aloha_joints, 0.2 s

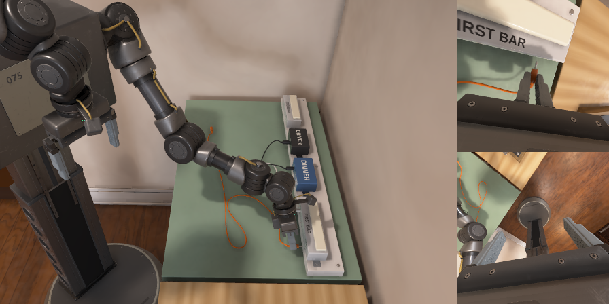R joints 154 6 -126 121 -34 42 -154, 379 -71 548, 0 0 -100, 0 -100 0, 110. L joints 33 0 20 55 -1 -66 23, 675 331 55, 39 -7 -92, 59 -75 31, 11. Torso joints 937. Base. Camera 943 -348 1107, -44 57 -69, 78 63 2
[0.568, -0.004, 0.345, 0.959, -0.022, -1.144, 0.407, 0.10, 2.692, 0.111, -2.201, 2.118, -0.586, 0.739, -2.689, 1.00, 0.937, 0.000, 0.000, 0.000]

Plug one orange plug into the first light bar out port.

[0.598, 0.011, 0.352, 0.903, -0.027, -1.121, 0.403, 0.00, 2.692, 0.110, -2.202, 2.117, -0.586, 0.739, -2.690, 1.00, 0.937, 0.000, 0.000, 0.000]
